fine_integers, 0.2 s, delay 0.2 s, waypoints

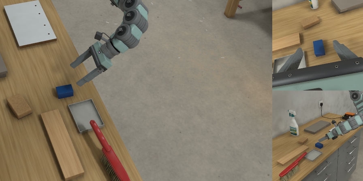R 430 -101 106, -7 -77 -63, -100 8 1, 90. Base. Camera 1492 -469 1294, -57 35 -75, 41 90 10
42960,-10085,10597,16092,-17423,7604,8967,0,0,0

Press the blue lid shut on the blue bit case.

42971,-9821,10812,15997,-17463,7730,8967,-2,35,0
